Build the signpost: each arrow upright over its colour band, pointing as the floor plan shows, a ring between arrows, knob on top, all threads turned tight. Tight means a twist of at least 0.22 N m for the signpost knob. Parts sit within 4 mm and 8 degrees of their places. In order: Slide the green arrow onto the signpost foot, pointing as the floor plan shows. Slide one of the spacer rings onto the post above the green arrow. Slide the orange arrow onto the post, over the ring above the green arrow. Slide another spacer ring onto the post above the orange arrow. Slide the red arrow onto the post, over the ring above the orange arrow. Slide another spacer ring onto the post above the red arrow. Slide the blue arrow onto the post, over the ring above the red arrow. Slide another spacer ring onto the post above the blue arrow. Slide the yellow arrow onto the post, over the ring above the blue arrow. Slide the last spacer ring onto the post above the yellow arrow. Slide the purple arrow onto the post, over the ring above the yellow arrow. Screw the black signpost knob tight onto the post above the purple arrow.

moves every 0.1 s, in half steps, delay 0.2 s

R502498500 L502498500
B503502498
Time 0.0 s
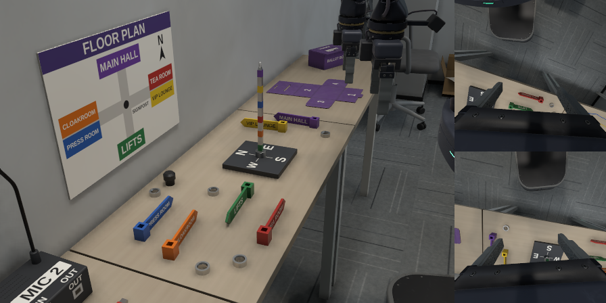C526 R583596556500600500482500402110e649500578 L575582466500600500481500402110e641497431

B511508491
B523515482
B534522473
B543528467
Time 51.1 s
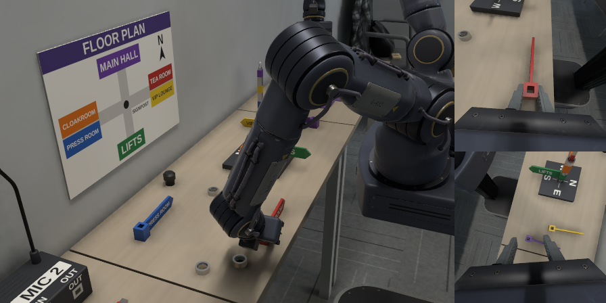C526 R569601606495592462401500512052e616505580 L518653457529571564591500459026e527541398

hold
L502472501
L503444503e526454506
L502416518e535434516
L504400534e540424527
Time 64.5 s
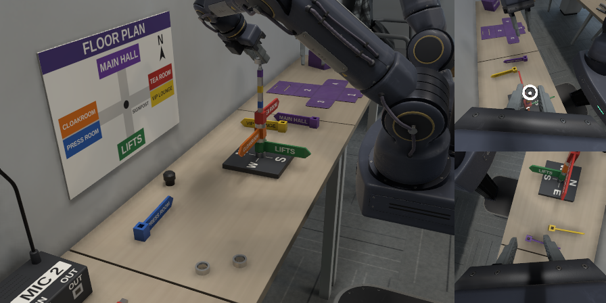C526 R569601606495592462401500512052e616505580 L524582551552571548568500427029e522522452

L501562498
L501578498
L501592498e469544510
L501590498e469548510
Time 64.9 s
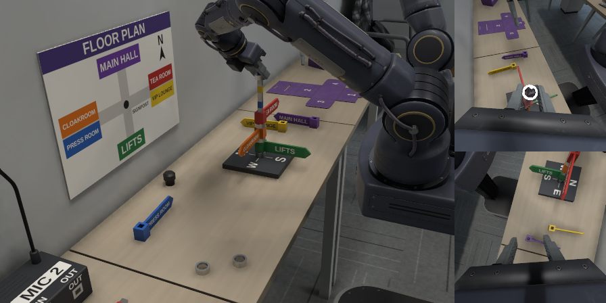C526 R569601606495592462401500512052e616505580 L524595551552571548568500427029e518527453

L500580498
L501558498
L501538498
L501520498
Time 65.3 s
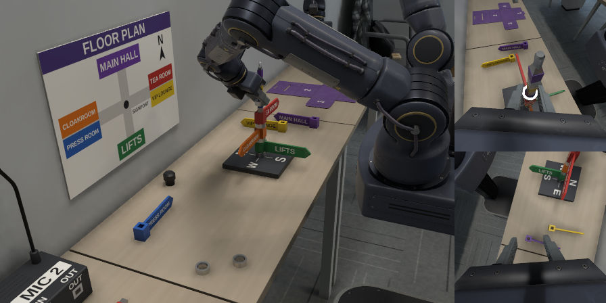C526 R569601606495592462401500512052e616505580 L524612551552571548568500427029e513536455

L501508498500500500524
L501502498
L501502498
hold
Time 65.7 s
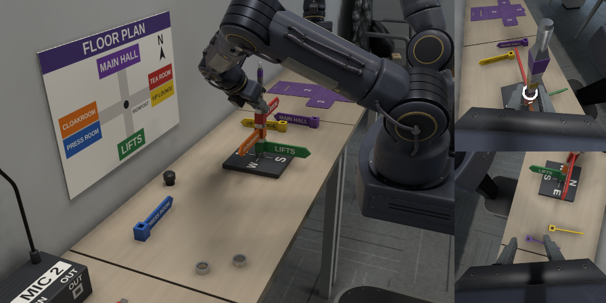C526 R569601606495592462401500512052e616505580 L524615551552571548568500427029e512537456

hold
hold
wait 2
L486482485
L467466469
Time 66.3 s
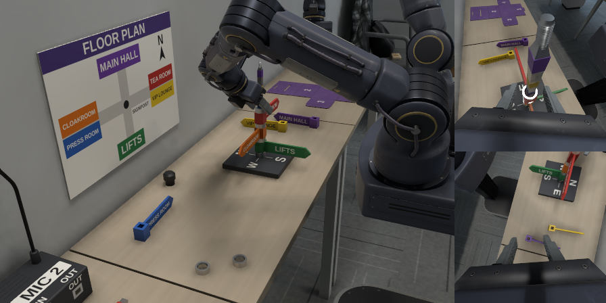C526 R569601606495592462401500512052e616505580 L524615551552571548568500427053e512537456

L448450449499500502500
L438448435497498505500
L429472423490494511500
L427502413482490517500e515476463
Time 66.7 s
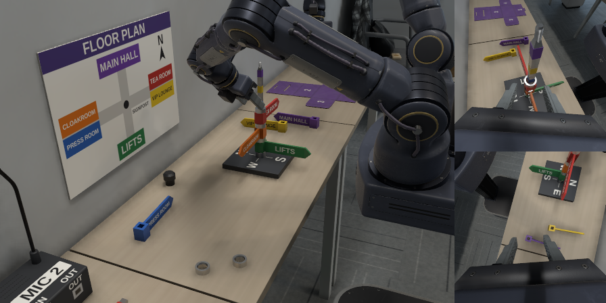C526 R569601606495592462401500512052e616505580 L514607542550572548569500427053e515532448

L425524407476488520500
L425532407475486523500
L428534409475486523500
L426532409473486523500
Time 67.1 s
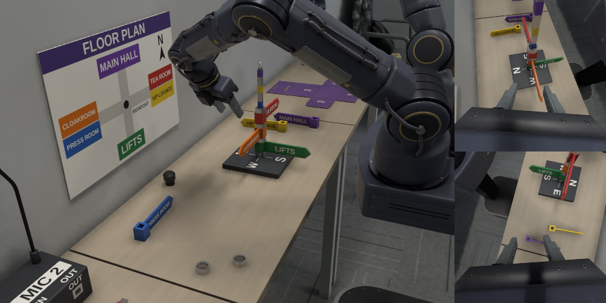C526 R569601606495592462401500512052e616505580 L498610523536584540575500433053e518527442

L425532405472486521500
L425532407472486521500
L428532409472486521500e500500500
L428532411472486519500e495506503
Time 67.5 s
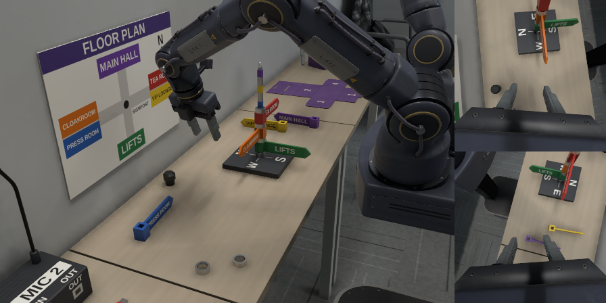C526 R569601606495592462401500512052e616505580 L483617504519595525581500442053e521524441

L428536409470486520500e490510511
L427538407470486520500
L431540412469486518500
L431544412469486516500
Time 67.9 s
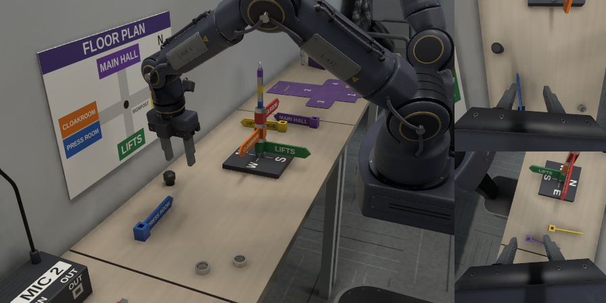C526 R569601606495592462401500512052e616505580 L467625485504600506587500450053e519525442

L433550416469488516500
L439550420471488516500
L451542436476490512500
L464528455484492508500
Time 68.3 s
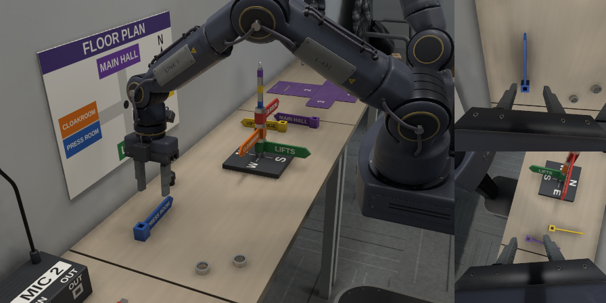C526 R569601606495592462401500512052e616505580 L453635468493598484591500459053e515532448

L481516474491496504500
hold
hold
hold
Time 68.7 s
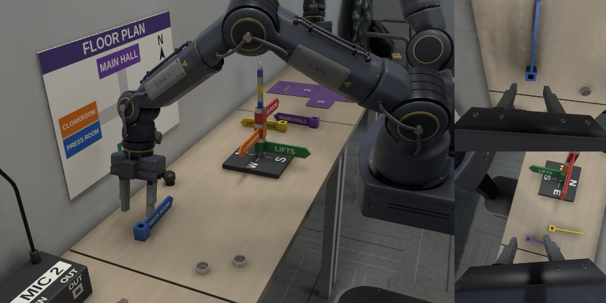C526 R569601606495592462401500512052e616505580 L448639461490597476592500462053e512536450

hold
hold
hold
L502500501
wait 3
L501516498
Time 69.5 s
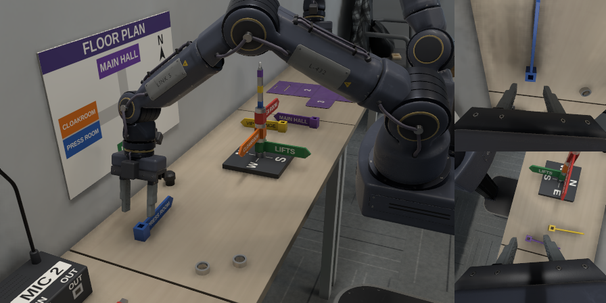C526 R569601606495592462401500512052e616505580 L448639462490597476592500462053e512536450

L501536498e488526501
L501552498e484536502
L502554500e482538509
L502550500e485534508
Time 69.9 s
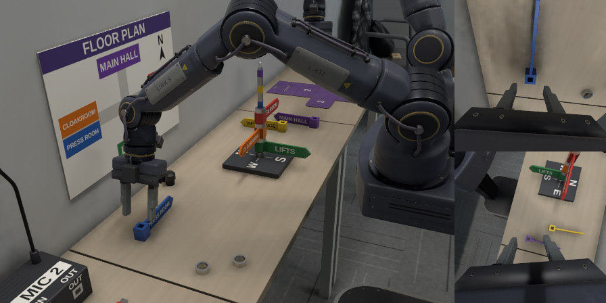C526 R569601606495592462401500512052e616505580 L448644462491597476592500462053e510540450

L502540500e488528509
L502522500e493518504
L500506500e496508501
Le498504500
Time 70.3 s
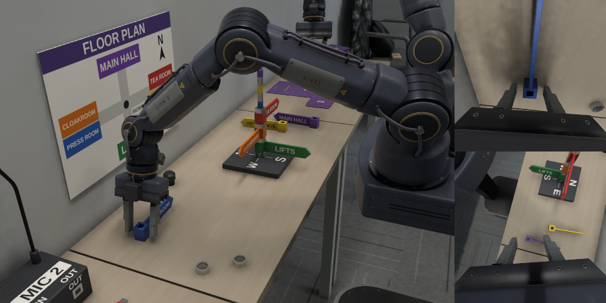C526 R569601606495592462401500512052e616505580 L448654462491597476592499462053e508545452

L502498500500500500460
L502500500500500500460
L502500500500500500460
hold
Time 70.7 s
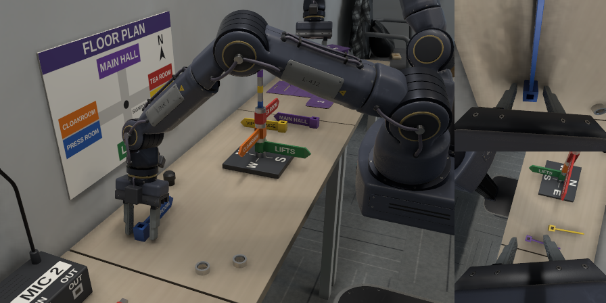C526 R569601606495592462401500512052e616505580 L448654462491597476592500462053e508546452

L502498500500500502460
hold
hold
hold
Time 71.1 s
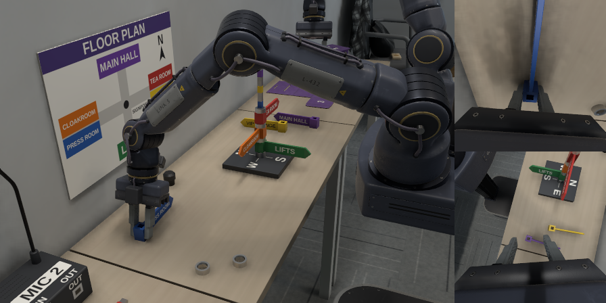C526 R569601606495592462401500512052e616505580 L448654462490597476592500462026e508545452

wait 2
L502470500
L505440503500504500500
L514412515500518500500
L526404531500536498500e535432485
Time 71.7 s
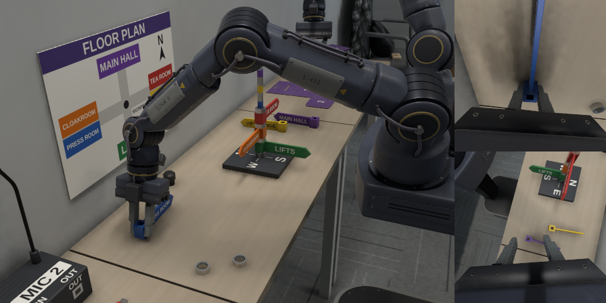C526 R569601606495592462401500512052e616505580 L448649462489597476592501461026e510541451

L535406543500550500500e541430482
L540420546500558500500
L542428551500562500500
L542428551500562498500
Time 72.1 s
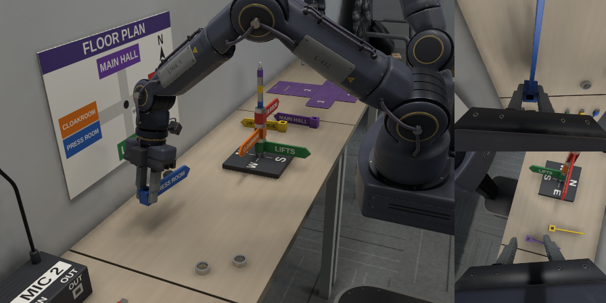C526 R569601606495592462401500512052e616505580 L455630470482597481574500433026e518526448

L544428551500560500500
L544428551500562500500
L544430551500562500500
L544428551500562498500
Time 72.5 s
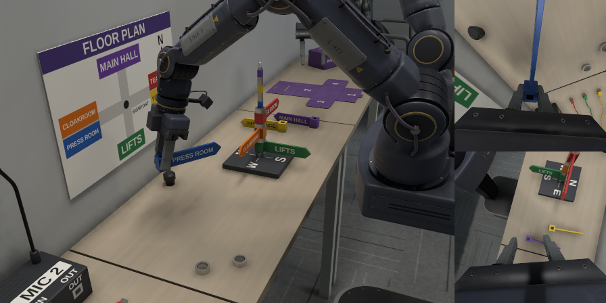C526 R569601606495592462401500512052e616505580 L463616481475596490538500408026e528516444

L543428549500560498500
L543428549500560500500
L544428553502562500500
L546432550502562500500
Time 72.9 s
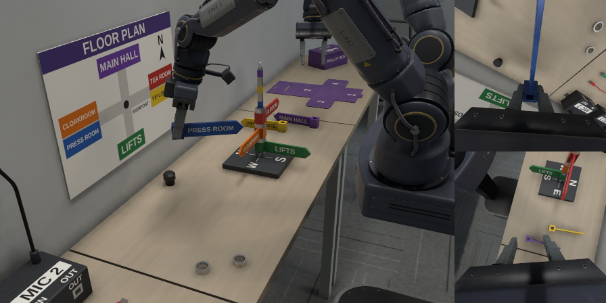C526 R569601606495592462401500512052e616505580 L472601492474596501494500400026e535510439

L544436553500562500500e514494482
L546442552500562500500
L549446556500562498500
L551452557500562500500
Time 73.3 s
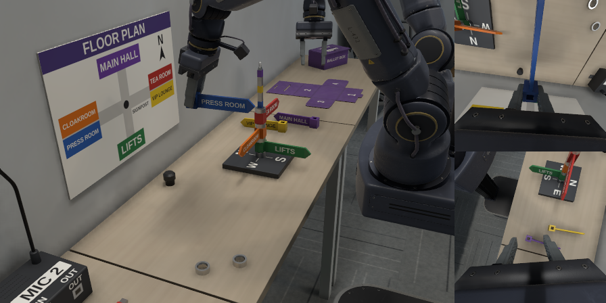C526 R569601606495592462401500512052e616505580 L482588503477596513451500413026e540507435

L552458561500562500500
L555462563500562500500
L557470564500562500500
L557478564500562500500
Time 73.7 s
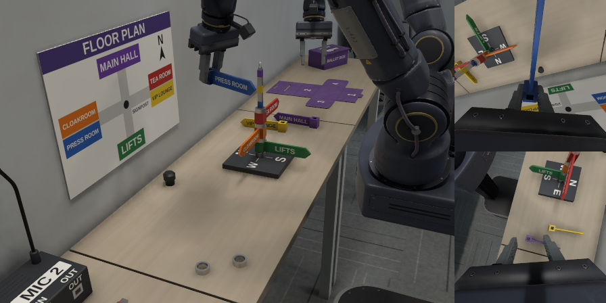C526 R569601606495592462401500512052e616505580 L492579516485597521418500442026e539507436

L560486565500562500500
L563494569500562498500
L565498570502562500500e463526540
L565502570502562500500
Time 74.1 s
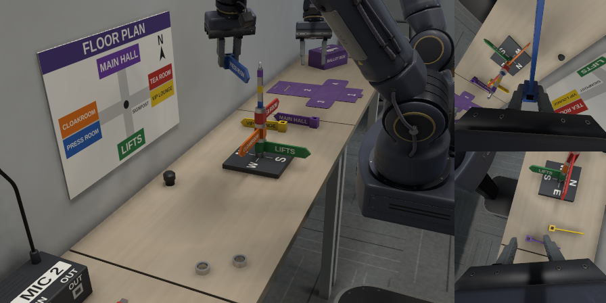C526 R569601606495592462401500512052e616505580 L504576530496597525401500484026e535510442

L567504570500560500500
L563504569500558500500
L554504559500550500500
L539502542500536500500
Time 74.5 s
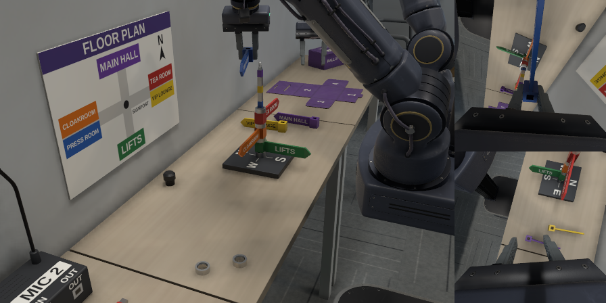C526 R569601606495592462401500512052e616505580 L518576545507597525404500528026e528516453

L524500521502520500500
hold
hold
L501498498500500500500
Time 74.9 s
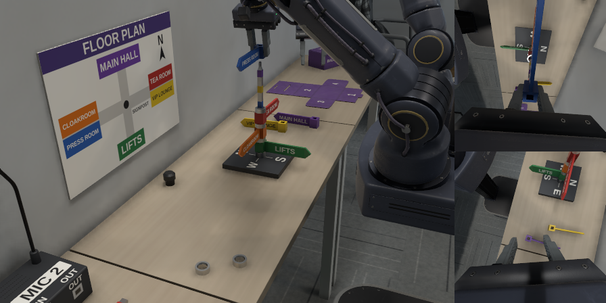C526 R569601607495592462401500512052e616505580 L523577551512596524410500544026e526518459

L501502498500500500507
L500516498
L499534496
L501544496498502500500
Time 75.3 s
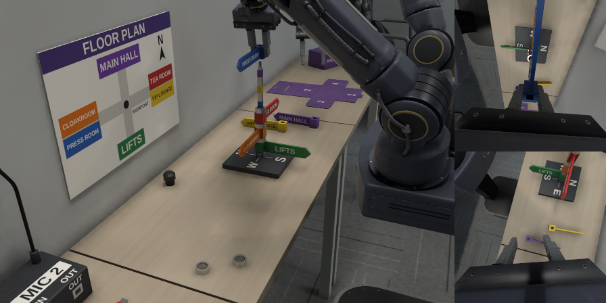C526 R569601607495592462401500512052e616505580 L523578551512596524410500544026e526519459

L501546496500502500500
L501546498506500499500
L501542498515500494500e475522475
L502536501532500486500
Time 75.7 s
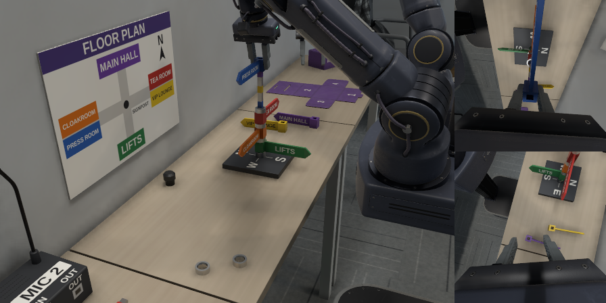C526 R569601607495592462401500512052e616505580 L523588551512596524410500545026e524521459

L503534503544500477500
L505536503549500475500
L502540501551500475500
L502554500537500483500
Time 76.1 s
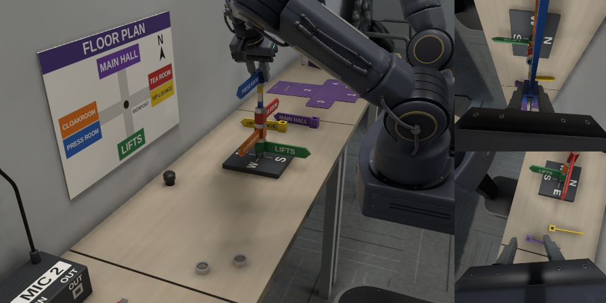C526 R569601606495592462401500512052e616505580 L523596552525583550410500544026e516530446

L501570498518500491500
L501564496
L501546496
L499528496500502500500
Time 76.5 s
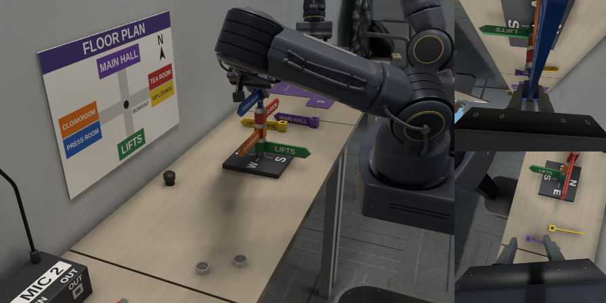C526 R569601607495592462401500512052e616505580 L524608552531571563410500544026e509543440

L499516496500502500526
L499508496500500500500
hold
hold
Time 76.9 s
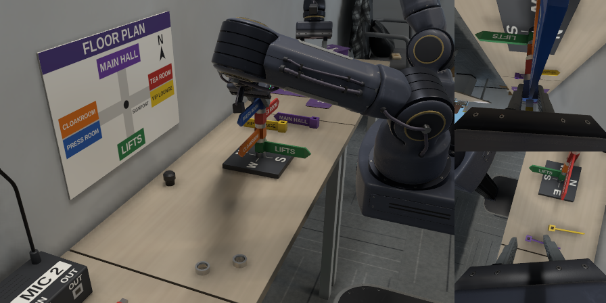C526 R569601607495592462401500512052e616505580 L524612552532570564410500545026e508546440

hold
hold
hold
hold
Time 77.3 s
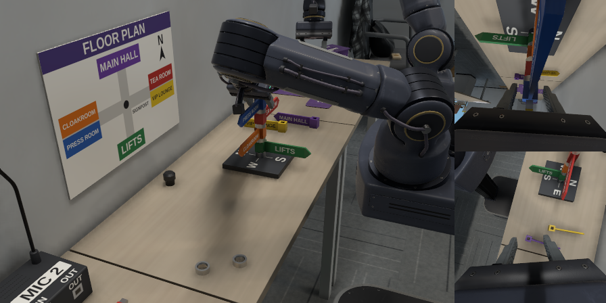C526 R569601606495592462401500512052e616505580 L523612552531571564410500544052e508546440

R491512496498484500500 L492482477
R480526493498468500500 L480462453
R468542489496454499500 L467446428496496501500
R465548490496448499500 L465442410493490504500e538458420
R463554491494442500500 L469456392481476507500
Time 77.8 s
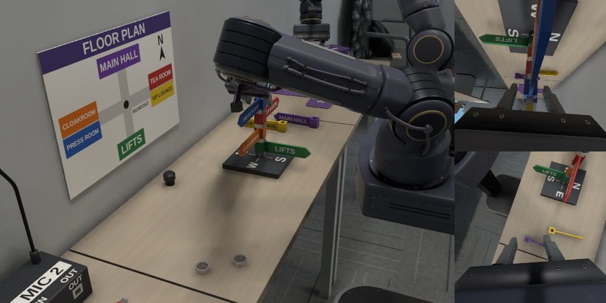C526 R566605606501592461400500498052e610509583 L521607546531571563410500544052e511542432

R463552491496442499500 L477476384469462510500
R463552491496442499500 L481488381463454509500
R465554492495442497500 L482492381461452508500
R467556494495444497500 L482494379460452504500
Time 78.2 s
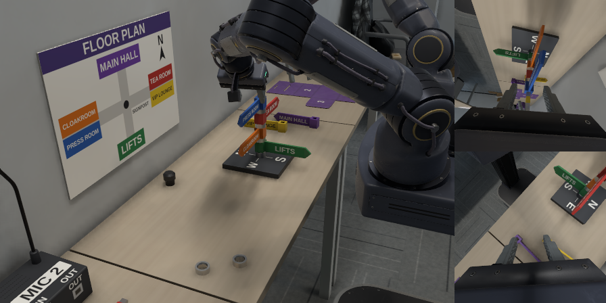C526 R558616604519590461410500457052e595519588 L514599523514582556403500525052e528523418

R469556493497444497500 L482492379459452500500
R472558495497442497500 L483492376458450496500
R474558496497444497500 L485492376457450494500
R481550497497454497500 L486492378458450490500
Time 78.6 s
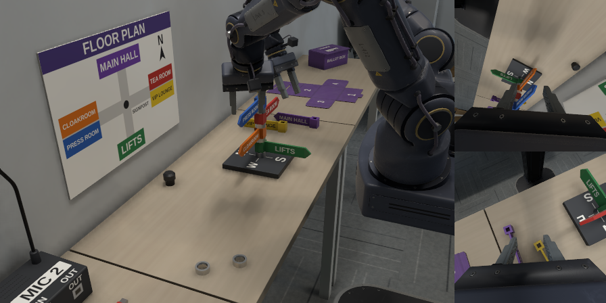C526 R551628603536588469435500424052e582531589 L510598498497595532401501490052e548507418

R487536497500466498500 L486494380461450485500
R494520500500480500500 L487502382461450483500e493504498
L490512393464452480500
R502500500 L492526401465450476500
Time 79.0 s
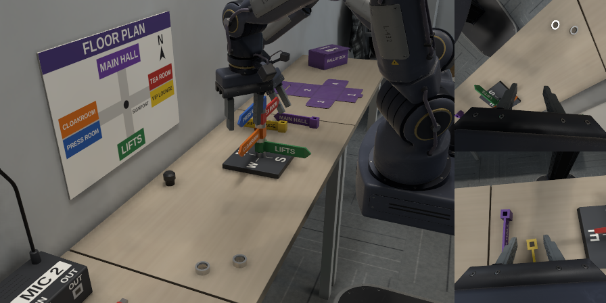C526 R547638602546587480461500408052e575538587 L507597473499600503411501455052e554504418

L492538409467450473500
L495554423470452470500
L498568433474452469500
L498584443475450467500
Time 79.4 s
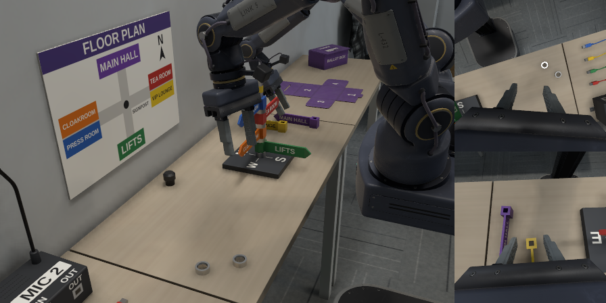C526 R546638602546587481462500407052e575538587 L505603453520596483432501427052e543510418

L500594452479450464500
L500604461483452463500e409606492
L501604465487454464500
L501586473491462471500
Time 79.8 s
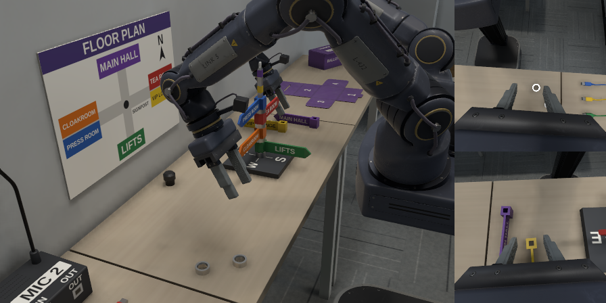C526 R546638602546587481462500407052e575538587 L505621442550584480463501407052e524528417

L503562481495472479500
L503532489499484488500
hold
L500500500
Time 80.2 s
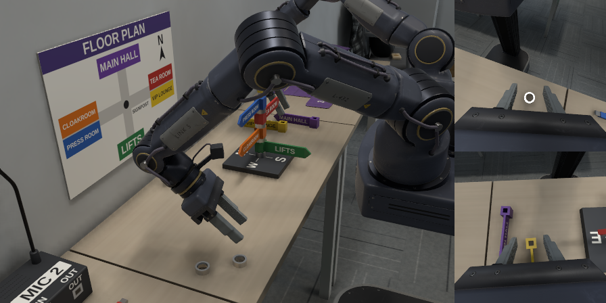C526 R546638602546587481462500408052e575538587 L505638437570571491487500401052e515544415

hold
hold
hold
hold
R502500501
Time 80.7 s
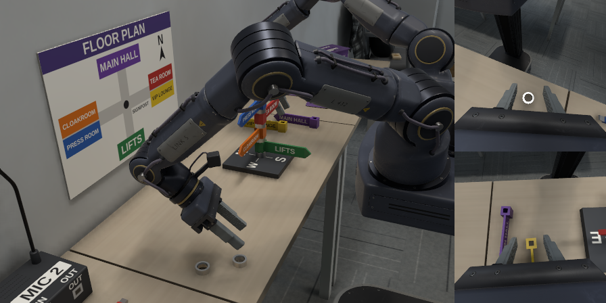C526 R546638602546587481462500408052e575538587 L505639437570571492488500401052e515544415

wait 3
L502516501
L502536501498500500500
L502550500
L502554500
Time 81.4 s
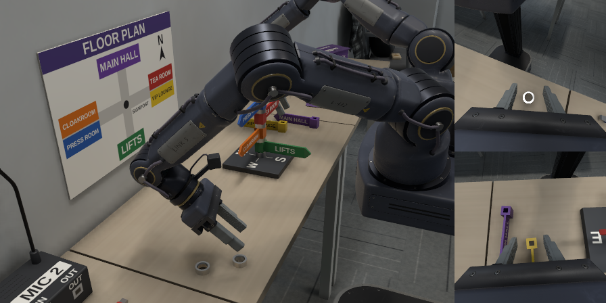C526 R547639602546587481462500408052e575538587 L505642437570571492488500401052e514547416

L502550500
L502542500e489536499
L502524500
hold
